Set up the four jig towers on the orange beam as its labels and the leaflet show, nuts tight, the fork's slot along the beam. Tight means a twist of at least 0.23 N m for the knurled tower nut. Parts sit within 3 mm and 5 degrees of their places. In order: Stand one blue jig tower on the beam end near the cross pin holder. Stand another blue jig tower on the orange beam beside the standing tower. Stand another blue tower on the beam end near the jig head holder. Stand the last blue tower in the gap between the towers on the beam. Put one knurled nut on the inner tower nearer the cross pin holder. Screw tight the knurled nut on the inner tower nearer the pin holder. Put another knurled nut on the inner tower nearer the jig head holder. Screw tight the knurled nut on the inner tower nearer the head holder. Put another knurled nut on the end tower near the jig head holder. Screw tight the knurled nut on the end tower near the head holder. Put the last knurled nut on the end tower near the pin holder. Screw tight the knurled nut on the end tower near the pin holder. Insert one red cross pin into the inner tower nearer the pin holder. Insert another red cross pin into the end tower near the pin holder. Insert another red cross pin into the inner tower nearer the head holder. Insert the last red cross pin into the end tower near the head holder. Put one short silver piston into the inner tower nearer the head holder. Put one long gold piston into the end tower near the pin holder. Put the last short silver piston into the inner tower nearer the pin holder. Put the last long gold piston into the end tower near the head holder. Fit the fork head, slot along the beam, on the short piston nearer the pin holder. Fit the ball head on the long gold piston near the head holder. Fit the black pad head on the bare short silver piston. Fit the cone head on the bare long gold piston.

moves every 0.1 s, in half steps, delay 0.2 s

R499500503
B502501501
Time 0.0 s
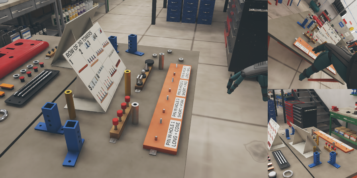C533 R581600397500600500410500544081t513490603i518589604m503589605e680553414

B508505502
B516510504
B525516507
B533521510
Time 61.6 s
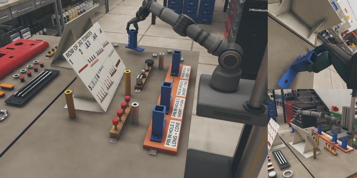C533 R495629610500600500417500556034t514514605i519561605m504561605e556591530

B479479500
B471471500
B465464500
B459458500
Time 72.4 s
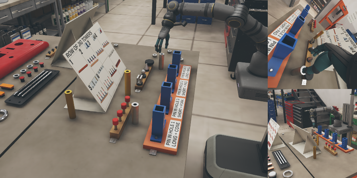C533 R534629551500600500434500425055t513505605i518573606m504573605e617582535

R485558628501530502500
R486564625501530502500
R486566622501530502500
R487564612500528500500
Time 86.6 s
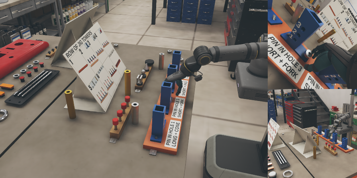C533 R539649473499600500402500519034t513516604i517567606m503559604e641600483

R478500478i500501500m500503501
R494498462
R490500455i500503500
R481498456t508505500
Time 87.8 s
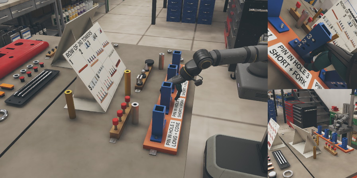C533 R537649464499600500402499519037t514518604i518562605m505572607e641602482

R500500544i498492500m499487497
R449500528i498487499m500494499
R424500513i499487499m500501501
R444502496i500495499m500504501
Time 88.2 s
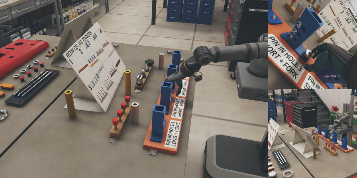C533 R539649473499600500402499519035t513517604i518568606m503559604e641600483

R480500486i500501500m500504501
Rt501501500
Rt504503500
Rt506503500i500502500
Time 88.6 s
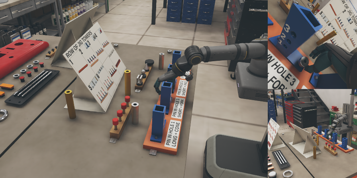C533 R531649472500600501402500519035t508514604i517560605m503562605e634603487

Rt508503500
hold
R500498496t509504500
R496498481t510504500
R491498466t511505500
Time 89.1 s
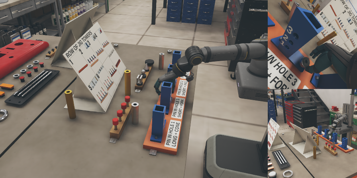C533 R531649472500600501402500519036t508514604i517563605m503563605e634603487

R482498457t512506500
R483500459t514510500
R519500470t509514499
R566500477t500505500e577486450
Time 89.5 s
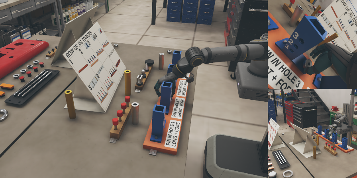C533 R530649466500600501402500519039t516511605i517563605m503563605e629606489

R572498492t494499500
R544498516t493496500
R516500539
R512500556t497498500m499492499
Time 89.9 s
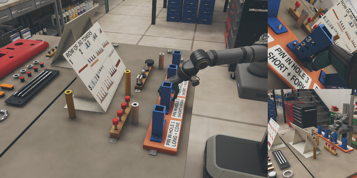C533 R537649463499600500402499519034t517519604i517563605m504568606e640603483

R519500559m499488498
R519502552i499495500m499486498
R475500536i499489500m500490498
R431500520i499487500m500499500
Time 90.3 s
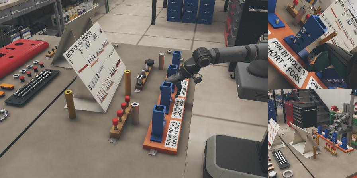C533 R538649470499600500402499519040t513516604i519572605m504564605e643599482

R430500504i500490499m500503500
R462502487i500498500m500504501
R491500468i500502500
R494498455i500504500
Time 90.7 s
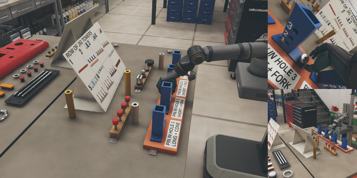C533 R531649473500600501402500519033t512514604i517559605m504561605e634602487

R485500455t506503500
R484500458t511506501
R520500467t512512500e519508484
R563500477t508513499
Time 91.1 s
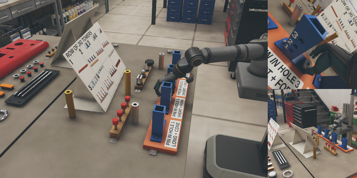C533 R530649467500600501402500519043t507507604i518562605m504562605e630606489

R570496493t501505500
R544496516t498499500
R516500539t496497500
R511500554m499492498
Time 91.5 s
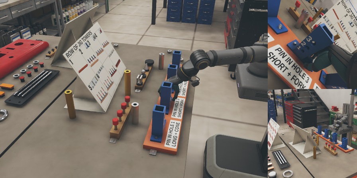C533 R537649463499600500402499519034t516519604i518563605m504568606e640603483

R519502559m498489498
R519502552i499496500m498487497
R477500537i498489500m499490498
R431500520i499487500m500499500
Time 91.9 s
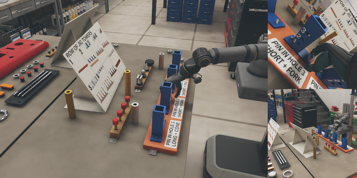C533 R538649470499600500402499519040t513516604i519572605m504564605e643599482

R429500502i500489499m500503501
R460502487i500498499
R491498468i500502500
R495498456i500504500
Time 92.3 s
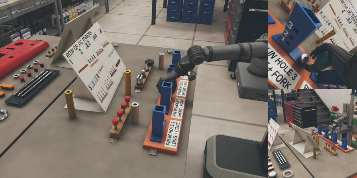C533 R531650473500600501402500519033t512514604i518559605m503561605e634603487

R485500455t506504501
R484500458t511507501
R520500467t512512501e517506485
R563500477t508513499e575488451
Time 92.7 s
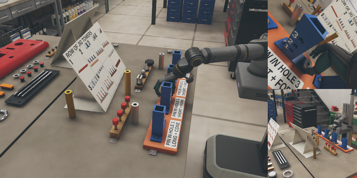C533 R530649467500600501402500519043t507507604i518562605m503562605e630606489

R570498493t501505499
R546496515t498499500
R516500539t496497501
R511500554t497497500m499491499
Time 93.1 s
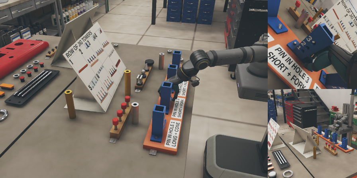C533 R537649463499600500402499519034t516519604i518562605m503569606e640603483

R519500559m499488499
R519500552i499496500m500486498
R477500537i498489500m500490498
R431500520i499487499m500499499
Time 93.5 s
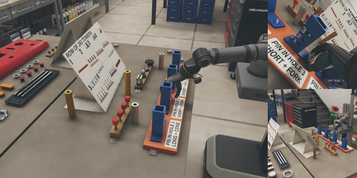C533 R538649470499600500402499519039t513516604i519572605m503564606e643600482

R429502502i499489499m500503500
R462502490i500499500m500504501
R494500485i500503501m500503501
hold
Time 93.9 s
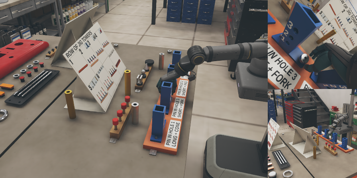C533 R531650473500600501402500519033t512514604i517559605m503561604e634603487

Rt505503500
Rt507503501
Rt508504501
Rt509504501
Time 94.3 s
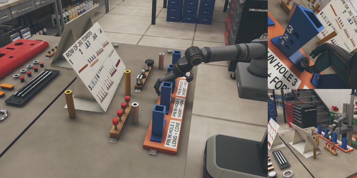C533 R531650472500600501402500519036t508514604i517562606m503563605e634603487

R497500488t510504500
R494500471t510505500
R487500459t511505500
R479500457t513508500
R497500464t513513499
R546502473t505511498e550496463
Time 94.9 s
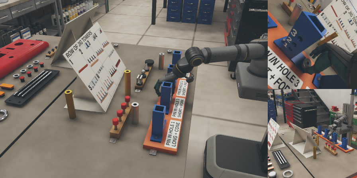C533 R530649467500600501402500519042t512508605i517562606m503563605e630605489

R574498484t496501500e586482442
R560498504t493497501
R527498530
R511500549t496497500m500494499
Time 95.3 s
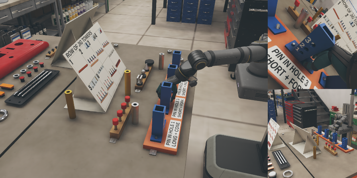C533 R536650463500600500402500519031t518520604i517562606m503565606e639604483

R514500559m499490499
R524502556m498487498
R500500544i498492499m499487497
R449500528i499487499m499494498
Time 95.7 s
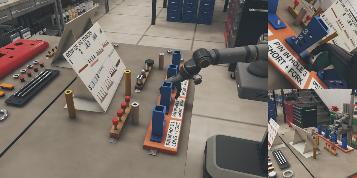C533 R538650469499600500402499519041t513516605i519572606m504568606e643600482

R423500511i500488498m500501500
R444500496i500495499m500504501
R478500478i500501500
R495498461i500503501
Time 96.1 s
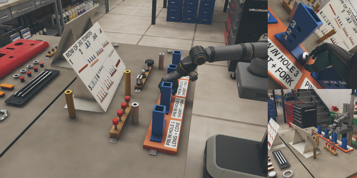C533 R532650473500600501402500519031t513516605i518560605m503560604e634603487

R490500455t504504500
R481500456t509505500
R501500462t512510500
R545500471t510514499e551494465
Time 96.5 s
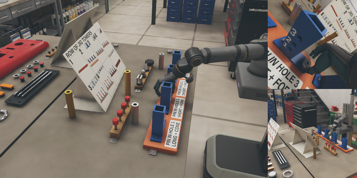C533 R530650468500600501402500519043t504507604i518562605m503562605e630605489

R576498483t505510499e589480443
R568496501t499501500
R540498525t497497501
R523502547t496496501
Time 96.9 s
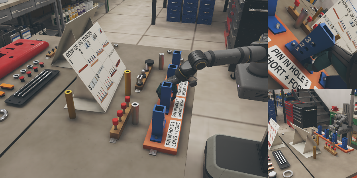C533 R536650463499600500402499519032t517520604i518562605m503565606e639604483

R517502560m498487498
R513502569m496482498
R485502565m497477497
R442500551i495488499m498476496
